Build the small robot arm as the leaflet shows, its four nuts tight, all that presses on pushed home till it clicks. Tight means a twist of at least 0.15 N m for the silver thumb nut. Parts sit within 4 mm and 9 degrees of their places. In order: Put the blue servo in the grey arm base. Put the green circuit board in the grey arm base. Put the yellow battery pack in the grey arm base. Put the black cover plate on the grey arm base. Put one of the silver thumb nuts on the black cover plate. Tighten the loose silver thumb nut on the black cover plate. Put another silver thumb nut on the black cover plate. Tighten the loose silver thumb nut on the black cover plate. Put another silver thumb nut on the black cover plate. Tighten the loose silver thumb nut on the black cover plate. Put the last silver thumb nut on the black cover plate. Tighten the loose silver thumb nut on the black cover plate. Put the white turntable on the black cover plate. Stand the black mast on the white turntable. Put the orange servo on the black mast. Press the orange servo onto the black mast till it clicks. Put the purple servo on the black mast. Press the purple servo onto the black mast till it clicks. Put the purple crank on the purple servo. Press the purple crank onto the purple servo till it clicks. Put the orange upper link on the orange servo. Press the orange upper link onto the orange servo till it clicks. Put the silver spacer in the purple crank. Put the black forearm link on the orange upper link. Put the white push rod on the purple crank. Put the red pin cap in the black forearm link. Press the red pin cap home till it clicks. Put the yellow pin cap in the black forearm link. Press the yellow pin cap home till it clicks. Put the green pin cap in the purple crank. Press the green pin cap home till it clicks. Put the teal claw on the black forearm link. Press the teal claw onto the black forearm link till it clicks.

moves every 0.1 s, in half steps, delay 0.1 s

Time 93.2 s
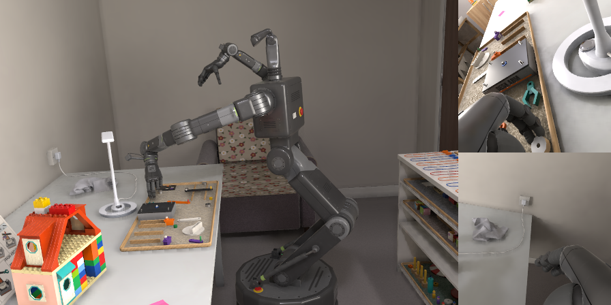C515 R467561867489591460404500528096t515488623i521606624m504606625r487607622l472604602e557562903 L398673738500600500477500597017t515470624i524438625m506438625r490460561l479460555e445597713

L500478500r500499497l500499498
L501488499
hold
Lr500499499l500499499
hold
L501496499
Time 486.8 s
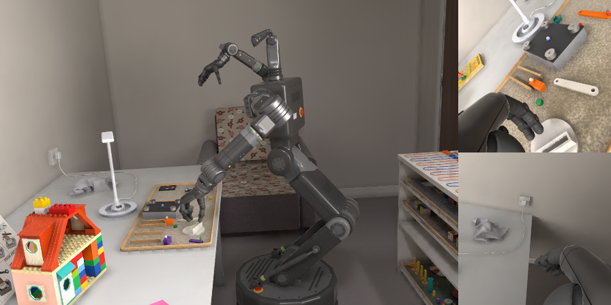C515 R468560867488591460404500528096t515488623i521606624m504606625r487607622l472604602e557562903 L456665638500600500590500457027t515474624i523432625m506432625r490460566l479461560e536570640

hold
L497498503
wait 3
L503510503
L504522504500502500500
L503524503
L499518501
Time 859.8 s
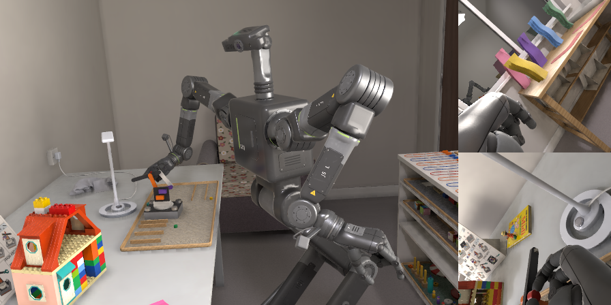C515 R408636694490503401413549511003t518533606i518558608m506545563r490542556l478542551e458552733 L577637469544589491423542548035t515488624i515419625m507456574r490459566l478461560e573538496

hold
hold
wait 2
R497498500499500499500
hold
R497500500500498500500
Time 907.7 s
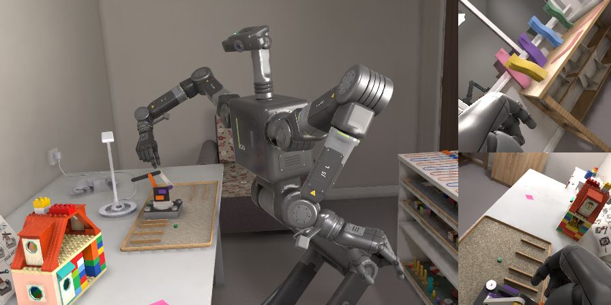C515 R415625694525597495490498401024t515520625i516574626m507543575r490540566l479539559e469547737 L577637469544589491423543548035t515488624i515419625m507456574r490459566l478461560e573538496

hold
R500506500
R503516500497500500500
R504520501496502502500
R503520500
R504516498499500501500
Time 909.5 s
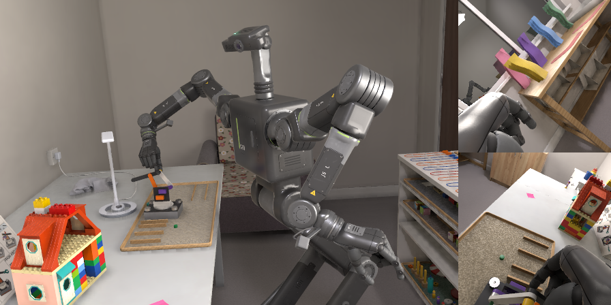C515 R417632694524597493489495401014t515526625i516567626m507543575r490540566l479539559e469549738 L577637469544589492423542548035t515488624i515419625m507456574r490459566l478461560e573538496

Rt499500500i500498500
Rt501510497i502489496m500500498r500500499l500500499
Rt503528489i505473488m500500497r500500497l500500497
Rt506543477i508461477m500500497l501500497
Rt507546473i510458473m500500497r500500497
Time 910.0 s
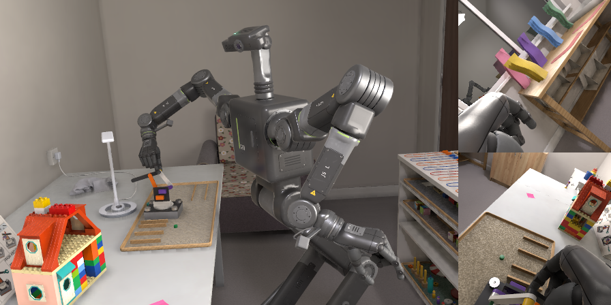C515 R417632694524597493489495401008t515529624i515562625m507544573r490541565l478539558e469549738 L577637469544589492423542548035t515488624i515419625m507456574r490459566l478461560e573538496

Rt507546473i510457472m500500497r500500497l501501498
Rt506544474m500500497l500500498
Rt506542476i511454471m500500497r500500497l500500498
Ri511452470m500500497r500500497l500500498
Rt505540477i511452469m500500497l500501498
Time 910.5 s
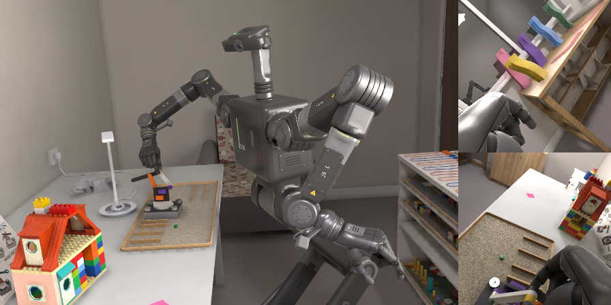C515 R417632694524597493489495401005t516535622i515565625m507544568r490540560l479540555e469549738 L577637469544589492423542548035t515488624i515419625m507456574r490459566l478461560e573538496

Rm500500497r500501497l500501498
Rm500500497l500501498
Rm500501498r499501498
Rr499501499l500501499
Rm500501499r499502499
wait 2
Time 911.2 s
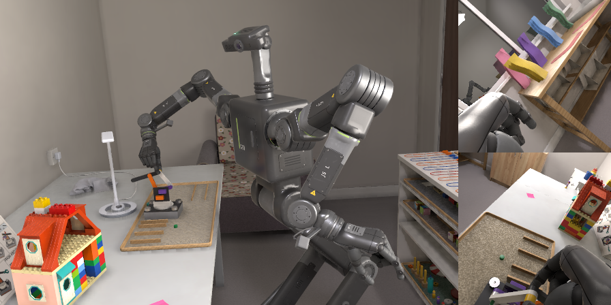C515 R417632694524597493489495401005t515535622i515565625m507545563r490542556l478541551e469549738 L577637469544589492423542548035t515488624i515419625m507456574r490459566l478461560e573538496

hold
Rt505539477
hold
hold
hold
Rt506539478
hold
hold
hold
Ri511451469
hold
Rt505539478
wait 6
Ri511451468
hold
hold
hold
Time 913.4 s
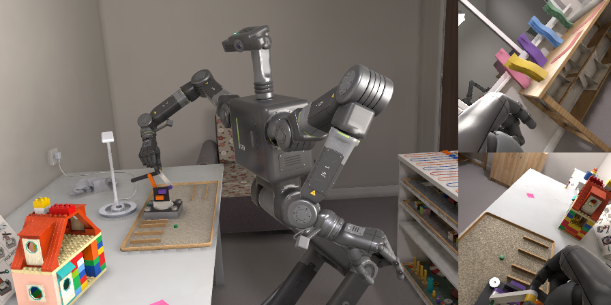C515 R417632694524597493489495401005t515535622i515566625m507545563r490543556l478542551e469549738 L577637469544589492423542548035t515488624i515419625m507456574r490459566l478461560e573538496

hold
hold
Rt505538478
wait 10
Rt503528487i507462482
Rt501509497i502488497
Rt500499500i500501500
Ri499503500
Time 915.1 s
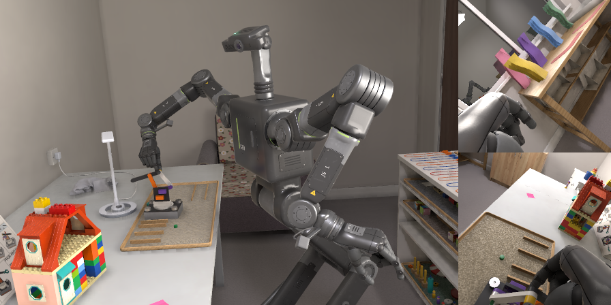C515 R417632694524597493489495401007t515533623i516565625m507545563r490543556l478542551e469549738 L577637469544589492423542548035t515488624i515419625m507456574r490459566l478461560e573538496

Rt500500499
Rt500499500i500502500
Rt500492500i500506500m500499502r500499502l500499501
Rt500486501i500510500m500499506r500498504l500498504
Rt500489501i500507500r500499503l501497504
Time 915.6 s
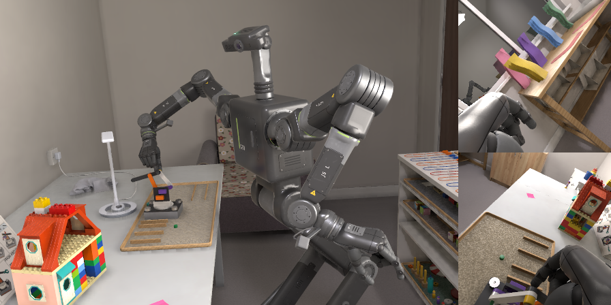C515 R417632694524597493489495401015t515528623i515572625m507544564r490542557l478541552e469549738 L577637469544589492423542548035t515488624i515419625m507456574r490459566l478461560e573538496

Ri500501500m499500506r500499506l501499505
Rt500499501i500497500m499500506
Rr500500503l500500503
Rr500500502
Rm500500501r500500502l500500502
hold
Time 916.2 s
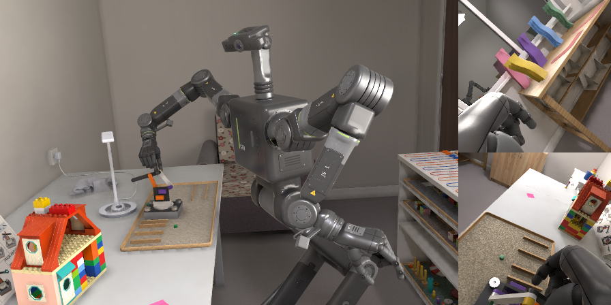C515 R417632694524597493489495401025t514519624i515575625m506544573r490541564l478539558e469549738 L577637469544589492423542548035t515488624i515419625m507456574r490459566l478461560e573538496

Rl501500501
R496492499r500499501
R492478500
R490466502
R490464502
R492472500
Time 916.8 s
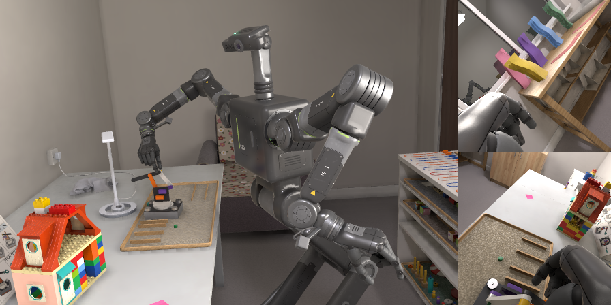C515 R416628694524597493489495401024t515520624i515574625m506543574r490540566l479539560e469548738 L577637469544589491423543548035t515488624i515419625m507456574r490459566l478461560e573538496

hold
R497498500
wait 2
Rt500499500
Rt501496501i500505502
Rt500486502i499516502
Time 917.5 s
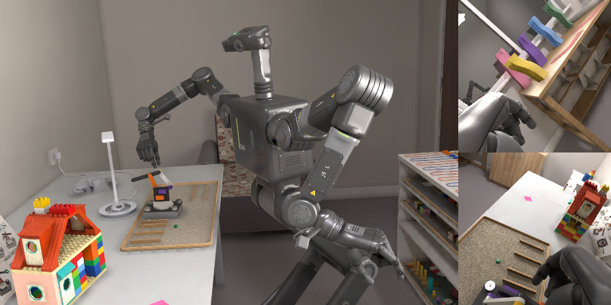C515 R415625694524597493489495401024t515520624i515574625m506543574r490540566l479539560e470547737 L577637469544589491423542548035t515488624i515419625m507456574r490459566l478461560e573538496

Rt500476500i500525499
Rt500474498i501523497
Ri501515497
hold
hold
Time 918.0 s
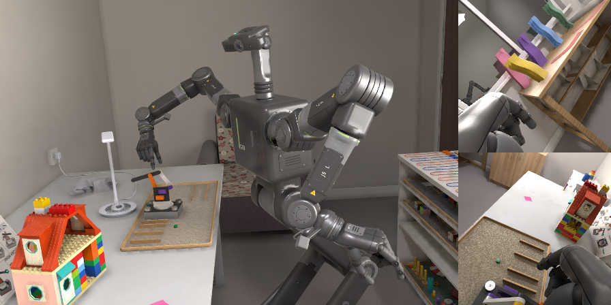C515 R415625694524597493489495401069t515490624i515604624m506544574r490540566l479539560e470547737 L577637469544589492423542548035t515488624i515419625m507456574r490459566l478461560e573538496

hold
Rt500499500
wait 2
R511508486503498506500t500508501i500497501
R523516470506496514500t500512501i500491501
R544514454508492521500t500512501i500488501
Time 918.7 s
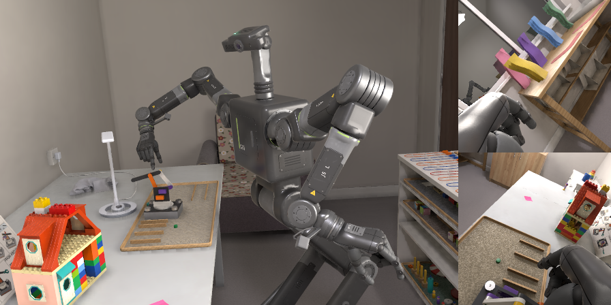C515 R416626693523597494490496401069t515490623i515604624m506544574r490540566l479539560e470546737 L577637469544589491423543548035t515488624i515419625m507456574r490459566l478461560e573538496

R557508443503486523500t500510498i500488497
R557506438496478521500t500511492i500488490
R545508438488472516500t501513484i501487483
R525520439482468510500t501510485i501489486
R510536440483466506500t501509490i501490492
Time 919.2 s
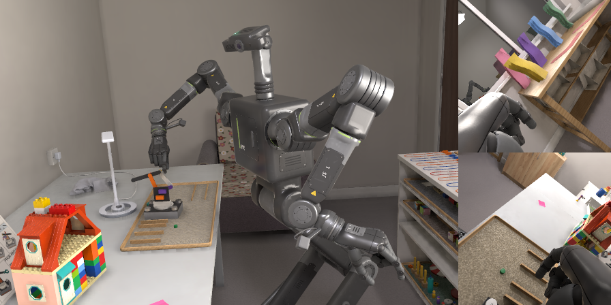C515 R428629680506600495506495400036t516511616i516581615m506544574r490540566l479539560e476540737 L577638469544589492423542548035t515488624i515419625m507456574r490459566l478461560e573538496

R501554438487464505500t501511496i501490498
R503568436492462503500t501508499i501495500e449628513
R507578435496462504500t500503500i500496501e459672511
R511582436500464506500i500498500e473698494
R514586439506464506500
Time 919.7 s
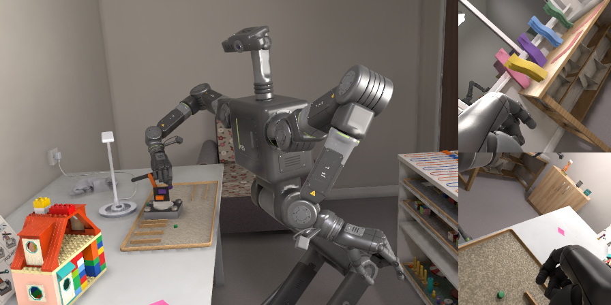C515 R430641665505599487534486407018t517524606i517569608m506544574r490540566l479539560e465569740 L577638469544589492423543548035t515488624i515419625m507456574r490459566l478461560e573538496

R517592444510466507500t500502500
R514586453514468508500t500502499i500497499r500500499
R512576464516470510500t500501500i500499500r500501500
R507560481511478505500t501501500i500501500
R504544493506488503500
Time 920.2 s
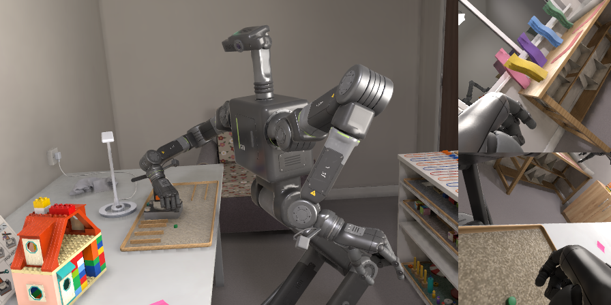C515 R434665651501600497563497423015t517525606i517566607m506544574r490540566l479539560e460607730 L577638469544589492423542548035t515488624i515419625m507456574r490459566l478461560e573538496

R500524500t500501500i500501500
R499508501501498501500
hold
R499500499
hold
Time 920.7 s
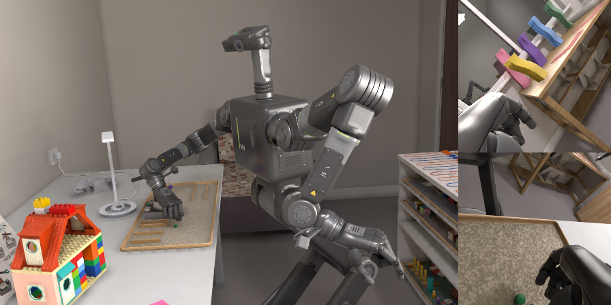C515 R435671650500600500568500427014t517526606i517568608m506544574r490541566l479539560e459611727 L577638469544589492423542548035t515488624i515419625m507456574r490459566l478461560e573538496

R499506501
R500518503
R502526504
R500522503
R499516501
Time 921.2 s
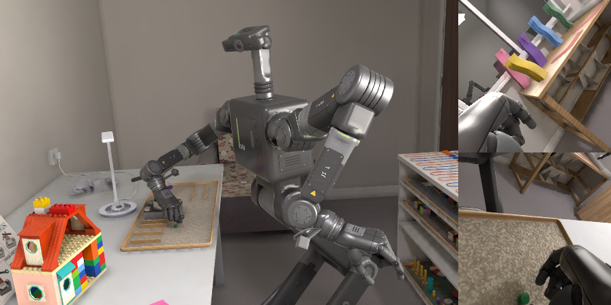C515 R435674650500600500568500427014t517526606i517568608m506544574r490541566l479539560e459612726 L577638469544589492423542548035t515488624i515419625m507456574r490459566l478461560e573538496

R497516500
R497514500
R499510501
R500508500
R499506499
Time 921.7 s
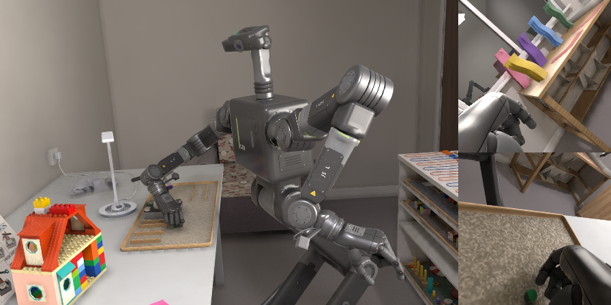C515 R435678650500600500568500427014t517526606i517568608m506544574r490541566l479539560e460614726 L577638469544589492423542548035t515488624i515419625m507456574r490459566l478461560e573538496

R497504500
R497502500
hold
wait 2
R499502501
Rt500503500i500497500
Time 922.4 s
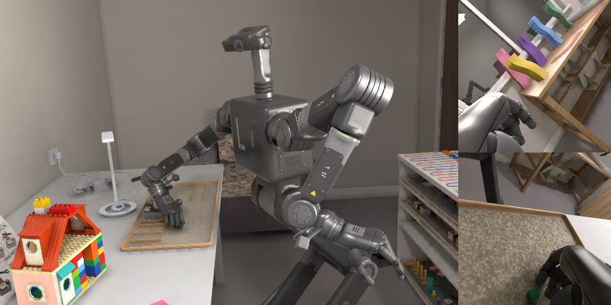C515 R435679650500600500568500427014t517526606i517568608m506544574r490541566l479539560e460614725 L577638469544589492423542548035t515488624i515419625m507456574r490459566l478461560e573538496

Rt500505500i500495500
R499500499
Ri501495500
Ri500495500
Rt500501500i500495500
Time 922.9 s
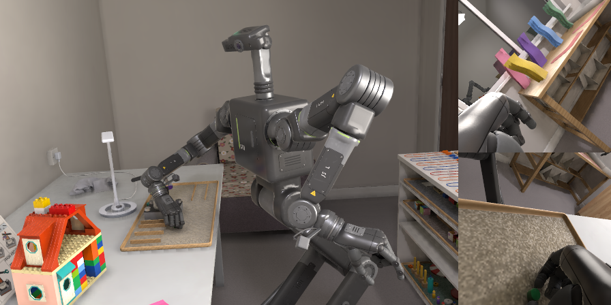C515 R435680650500600500568500427008t517531607i518564608m506544574r490541566l479539560e460615725 L577638469544589492423542548035t515488624i515419625m507456574r490459566l478461560e573538496

Rt500502500i500495500
Rt500504500i500497500
Rt501501499i501498499
Rt501503497i501496497m500500498r500500497l500500498
Rt501504497i501495497m500500497l501500497
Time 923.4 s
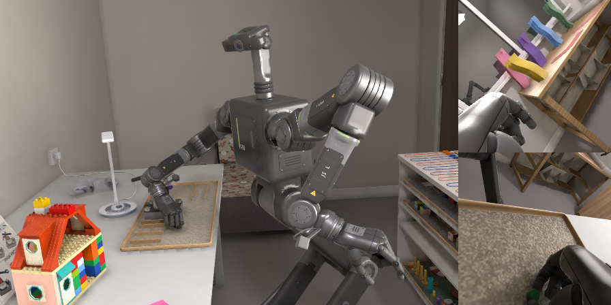C515 R435679650500600500568500427004t517532607i518559609m506544574r490541566l479539560e460615725 L577638469544589492423542548035t515488624i515419625m507456574r490459566l478461560e573538496

Rm500500497r500500497
Rt500504499i501494498m500500497r500500497l501501497
R499496501m500500497r500500497
R499490501m500500497r500500497l500500498
R497484500t500505498i501494497m500500497r500500497l500500498
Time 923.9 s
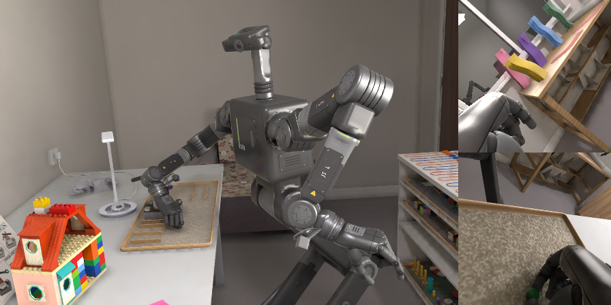C515 R435679650500600500568500427003t518533606i519558608m506544569r490541561l479540555e460614725 L577638469544589492423542548035t515488624i515419625m507456574r490459566l478461560e573538496

R497478500
R497476500m500500497r500501497l500501498
R499478501
R500486500
Rm500501498r500501499l500501499
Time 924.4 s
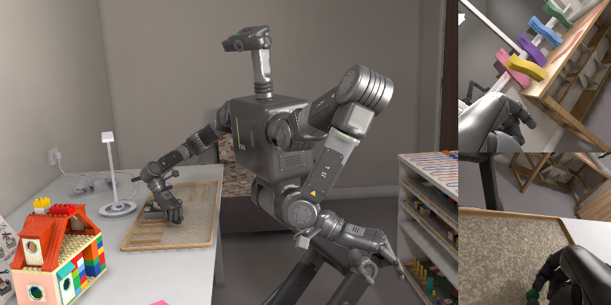C515 R435674650500600500568500426003t517533606i519558608m506544565r490541557l479541552e459612727 L577638469544589492423542548035t515488624i515419625m507456574r490459566l478461560e573538496

hold
R497500500
Rr499501499
R499492501497498500500
R500478503494494503500
R502462510492486509500
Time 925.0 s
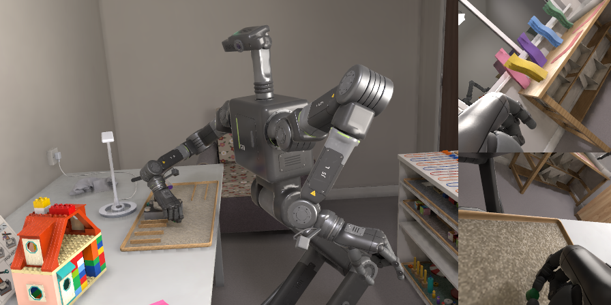C515 R435673650500600500568500427003t517533606i519558608m506545563r490543556l478542551e459612727 L577638469544589492423542548035t515488624i515419625m507456574r490459566l478461560e573538496

R505452518488478513500
R508450527485472516500
R509452534483470517500
R509458537483472517500
R509460539482472519500
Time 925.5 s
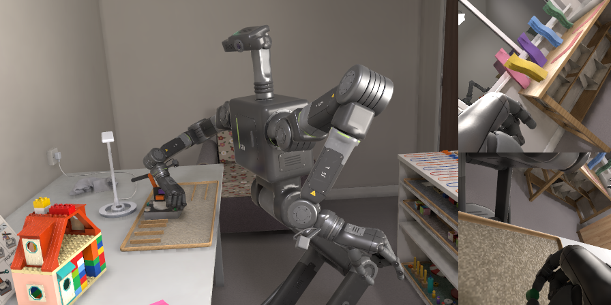C515 R437662655489599488581502441003t517533606i519558608m506545563r490543556l478542551e462600734 L577638469544589492423542548035t515488624i515419625m507456574r490459566l478461560e573538496

R509464539482472519500
R509466539484470520500
R508470538484470520500
R507474539482472522500
R504476542482472522500
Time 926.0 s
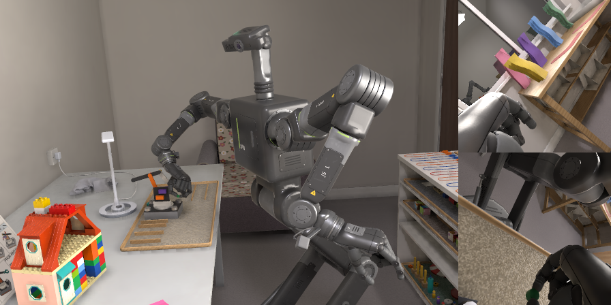C515 R439653663478593471591509461003t517533606i519558608m506545563r490543556l478542551e465569740 L577637469544589491423542548035t515488624i515419625m507456574r490459566l478461560e573538496

R501478542482472522500
R501480540482472522500
R501484540481474523500
R501488540482474522500
R498492540482472522500
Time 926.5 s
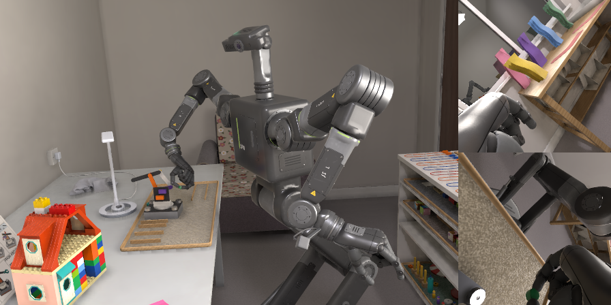C515 R440647674470580449595525482003t517533606i519558608m506545563r490543556l478542551e471549739 L577638469544589492423542548035t515488624i515419625m507456574r490459566l478461560e573538496

R495494540482472522500
R492496540481474523500
R492498540481474523500
R492500540481476523500
R490502540482476524500
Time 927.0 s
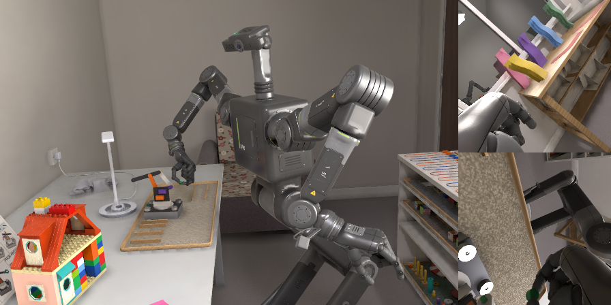C515 R440645683469566431591540497003t517533606i519558608m506545563r490543556l478542551e479546740 L577637469544589492423542548035t515488624i515419625m507456574r490459566l478461560e573538496

R488504538482476524500
R487506537479476525500
R485508539478476523500
R484510537478478523500
R484512534478478523500
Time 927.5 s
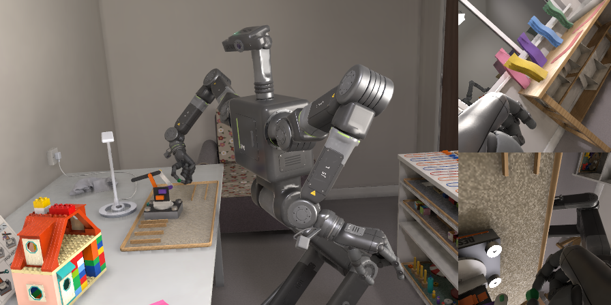C515 R437645693474544414579561507003t517533606i519558608m506545563r490543556l478542551e482551743 L577637469544589492423542548035t515488624i515419625m507456574r490459566l478461560e573538496

R484514532478478523500
R481516529477480525500
R479516525475482523500
R481516517475484523500
R482514508475486523500
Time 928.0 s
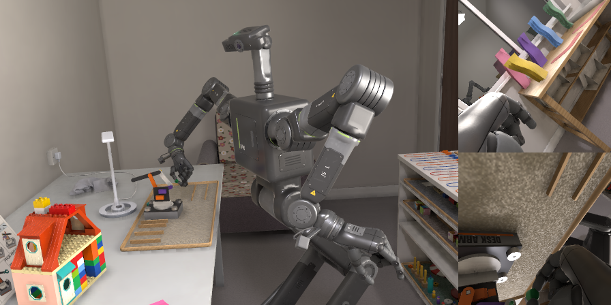C515 R434648701484520403563578505003t517533606i519558608m506545563r490543556l478542551e479560744 L577637469544589492423542548035t515488624i515419625m507456574r490459566l478461560e573538496

R484512493474486522500
R488506480478490518500
R492502470486494512500
R497498475
R500498486499500501500
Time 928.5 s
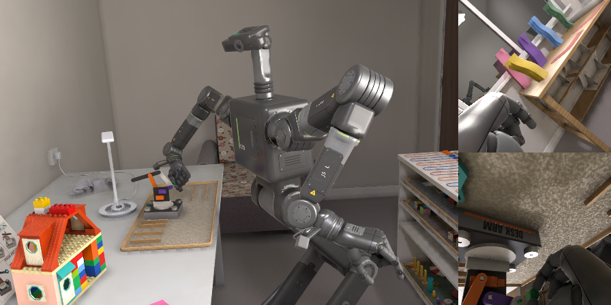C515 R431650699492498400548587495003t517533606i519558608m506545563r490543556l478542551e474568744 L577637469544589491423543548035t515488624i515419625m507456574r490459566l478461560e573538496

hold
hold
R496500493504498498500
R495498487507496498500
R495498482508496497500
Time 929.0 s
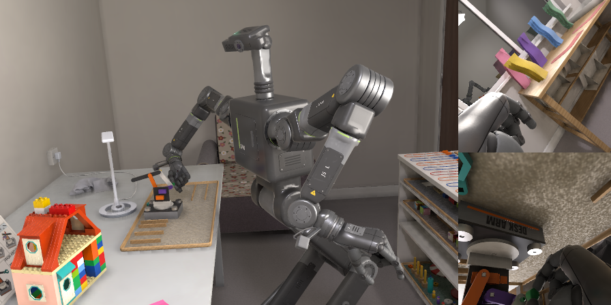C515 R431650697493499400548588495003t517533606i519558608m506545563r490543556l478542551e474568744 L577637469544589491423543548035t515488624i515419625m507456574r490459566l478461560e573538496

R497498483508496497500
hold
hold
hold
R500498497500498500500
R501498496
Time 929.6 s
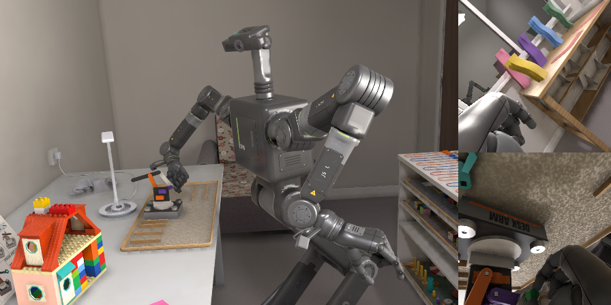C515 R430650694496504400549587501003t517533606i519558608m506545563r490543556l478542551e474568744 L577637469544589491423542548035t515488624i515419625m507456574r490459566l478461560e573538496

hold
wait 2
R499500499
R497500497499498499500
hold
R497498494
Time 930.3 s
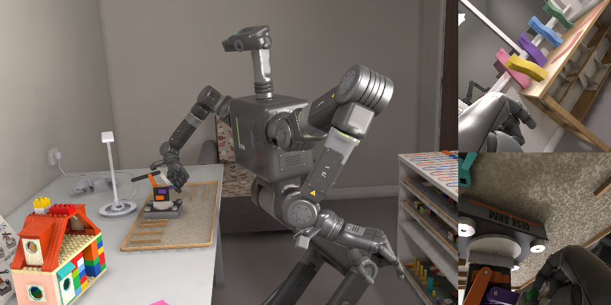C515 R431650694497503400549587501003t517533606i519558608m506545563r490543556l478542551e473568744 L577637469544589491423542548035t515488624i515419625m507456574r490459566l478461560e573538496

R498498493
R498498493
R498500496
R497500494
hold
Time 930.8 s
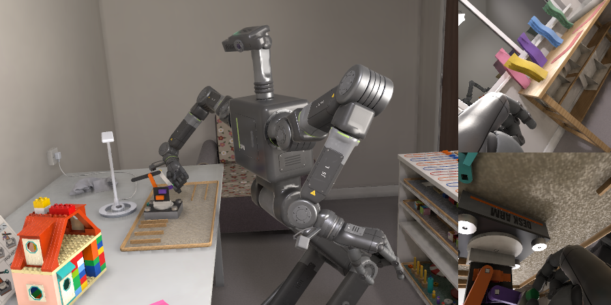C515 R430650693497503400550587501003t517533606i519558608m506545563r490543556l478542551e473568744 L577637469544589491423542548035t515488624i515419625m507456574r490459566l478461560e573538496

hold
hold
R498498496
R498498493500502500500
hold
hold
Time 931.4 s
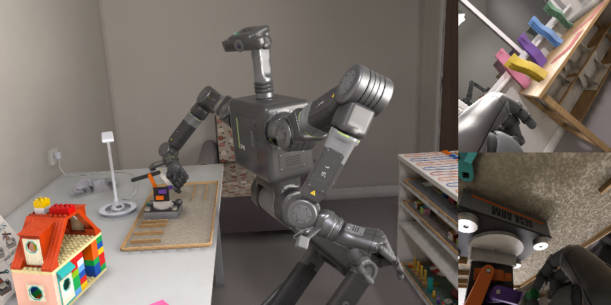C515 R430650692497503400549587501003t517533606i519558608m506545563r490543556l478542551e473568744 L577637469544589491423543548035t515488624i515419625m507456574r490459566l478461560e573538496

Rt502504498
hold
hold
Rt501511495i502488493m500500502r500500501l500500501
R499500499t501512494
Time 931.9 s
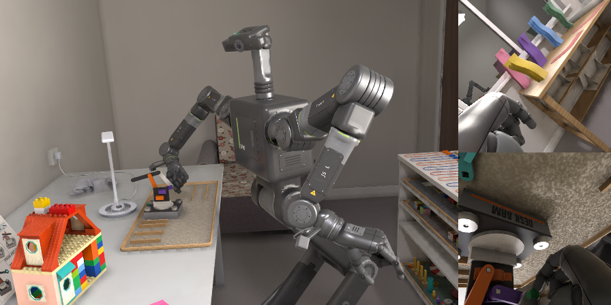C515 R430649692496503400549587501003t518533606i519558608m506545563r490543556l478542551e473568744 L577637469544589491423542548035t515488624i515419625m507456574r490459566l478461560e573538496

Rt500504498i501496498m500500501
Rt500499500i500501500m500500499r500500499l500500499
Rt500498500i500502500
Rt500497500i500502500
Rt500497500i500502500m500500499
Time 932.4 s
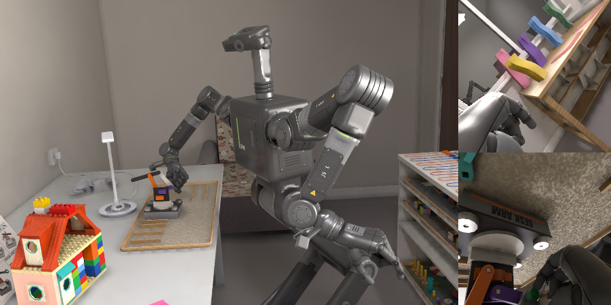C515 R430650692496503400549587501005t518532607i518559608m506545564r490542556l478542551e473568744 L577637469544589492423542548035t515488624i515419625m507456574r490459566l478461560e573538496

Rt500494502i499507500m500500501r500500501l501500501
Rt500496501m500499505r500499502l501498503
Rt499498500m500498507r500498506l501498506
Rm500499507r500499504l500499504
Rm500500506l500500502
